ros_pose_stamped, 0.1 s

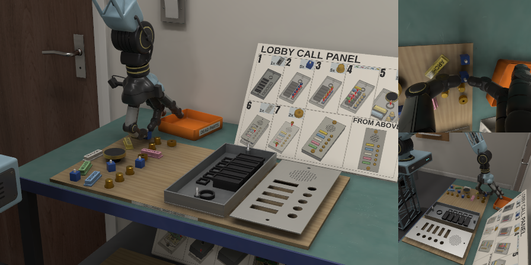R 760 -4 32, 18 -2 -98, 98 -10 18, 12, tips 0 -19 158, 30 113 167, 0 16 160, -30 116 164. Camera -432 -747 557, 84 41 -35, 44 -90 1
pose: {position: {x: 0.7602, y: -0.0042, z: 0.0325}, orientation: {x: 0.741, y: 0.666, z: 0.060, w: 0.066}}
gripper: {position: 0.0116}
thumb: {thumb_x: 0.0000, thumb_y: -0.0191, thumb_z: 0.1581}
index: {index_x: 0.0303, index_y: 0.1128, index_z: 0.1669}
middle: {middle_x: 0.0000, middle_y: 0.0158, middle_z: 0.1597}
ring: {ring_x: -0.0303, ring_y: 0.1161, ring_z: 0.1643}

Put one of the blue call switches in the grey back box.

pose: {position: {x: 0.7587, y: -0.0174, z: 0.0543}, orientation: {x: 0.738, y: 0.669, z: 0.064, w: 0.067}}
gripper: {position: 0.0000}
thumb: {thumb_x: 0.0000, thumb_y: -0.0141, thumb_z: 0.1551}
index: {index_x: 0.0303, index_y: 0.1145, index_z: 0.1654}
middle: {middle_x: 0.0000, middle_y: 0.0088, middle_z: 0.1567}
ring: {ring_x: -0.0303, ring_y: 0.1111, ring_z: 0.1682}
